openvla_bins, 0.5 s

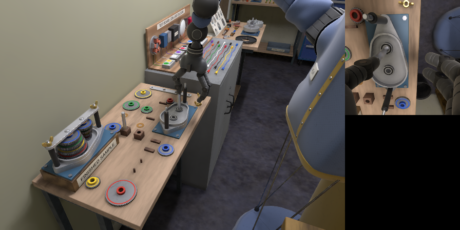R 76 -93 1026, -5 80 60, 89 32 -34, 79, tips 0 -52 176, 15 49 178, -15 49 178. Base. Camera 656, 0 -81 -58

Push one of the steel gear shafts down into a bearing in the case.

111 107 105 128 128 128 129 128 128 128 128 128 128 128 128 128 128 128 128
